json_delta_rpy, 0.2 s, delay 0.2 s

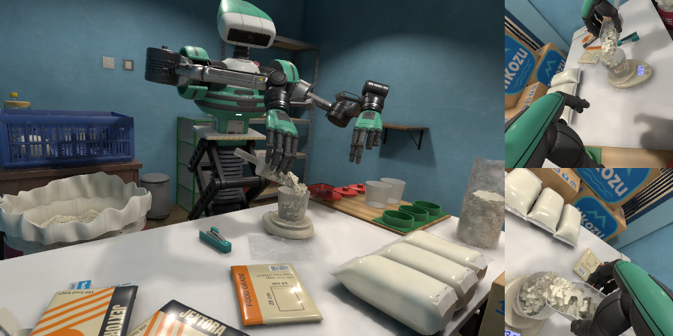R 613 -157 929, -3 -17 -99, 98 -22 1, 51, tips 17 12 125, 21 79 125, 4 78 125, -12 77 121, -27 75 109. L 591 139 941, -1 0 -100, -60 80 1, 96, tips 15 12 123, 24 -105 124, 6 -106 125, -10 -41 66, -22 -39 60. Base. Camera 1207 -571 1083, -85 49 -22, 48 87 7

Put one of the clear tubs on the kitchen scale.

{"right": {"position": {"x": 1.0, "y": 2.9, "z": -0.1}, "grip": 0.38}}
